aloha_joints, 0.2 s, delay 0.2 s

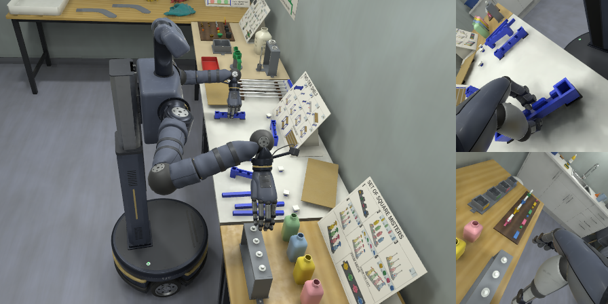R joints 77 108 -55 109 -118 111 -94, 285 -646 343, 0 0 -100, -10 -100 0, 96, tips 15 -12 123, 21 106 124, 4 106 125, -13 107 122, -28 104 102. L joints 22 50 -18 89 90 -95 -86, 440 330 33, -1 0 -100, 19 98 0, 15, tips 15 -30 124, 23 -61 125, 7 -60 125, -10 -43 56, -22 -42 50. Torso joints 651. Base. Camera -77 -1371 1222, 23 74 -63, 97 -24 8
[0.377, 0.868, -0.321, 1.549, 1.568, -1.664, -1.498, 0.16, 0.015, -0.030, 0.124, 0.023, -0.061, 0.125, 0.007, -0.060, 0.125, -0.010, -0.043, 0.056, -0.022, -0.042, 0.050, 1.336, 1.884, -0.960, 1.903, -2.053, 1.944, -1.647, 1.00, 0.015, -0.012, 0.123, 0.021, 0.106, 0.124, 0.004, 0.106, 0.125, -0.013, 0.107, 0.122, -0.028, 0.104, 0.102, 0.651, 0.000, 0.000, 0.000]

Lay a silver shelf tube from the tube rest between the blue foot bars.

[0.365, 0.856, -0.318, 1.516, 1.576, -1.652, -1.525, 0.00, 0.017, -0.046, 0.119, 0.022, -0.052, 0.122, 0.006, -0.052, 0.121, -0.010, -0.044, 0.056, -0.022, -0.042, 0.051, 1.336, 1.884, -0.960, 1.903, -2.053, 1.943, -1.647, 1.00, 0.015, -0.012, 0.123, 0.021, 0.106, 0.124, 0.004, 0.106, 0.125, -0.013, 0.107, 0.122, -0.028, 0.104, 0.102, 0.651, 0.000, 0.000, 0.000]
